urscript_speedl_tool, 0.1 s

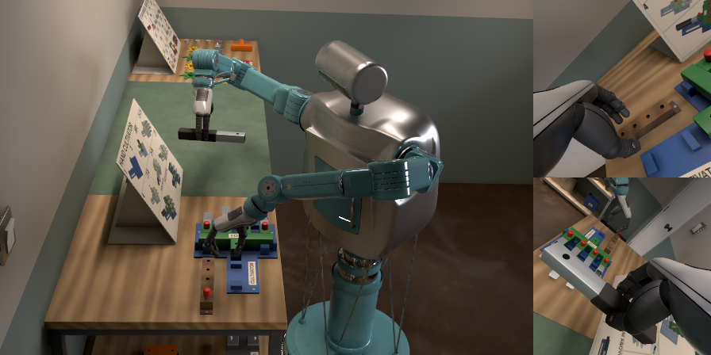R -145 914 1806, 0 100 0, -11 0 -99, 23, tips 15 27 124, 23 65 125, 6 65 125. L -54 1028 1380, -5 100 0, 99 5 13, 37, tips 15 -21 125, 23 -73 126, 6 -72 125. Base. Camera 1137, 2 50 86, 100 -5 0

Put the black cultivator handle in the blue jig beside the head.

speedl(in_tool([0.000, 0.000, 0.000, 0.00, 0.00, 0.00]), a=5) # right
rq_move(231) # right
set_thumb([0.000, 0.000, 0.000]) # right
set_index([0.000, 0.000, 0.000]) # right
set_middle([0.000, 0.000, 0.000]) # right
speedl(in_tool([0.000, 0.000, 0.000, 0.00, 0.00, 0.00]), a=5) # left
rq_move(154) # left
set_thumb([0.000, 0.000, 0.000]) # left
set_index([0.000, 0.000, 0.000]) # left
set_middle([0.000, 0.000, 0.000]) # left
set_base([0.097, 0.229, 0.15])
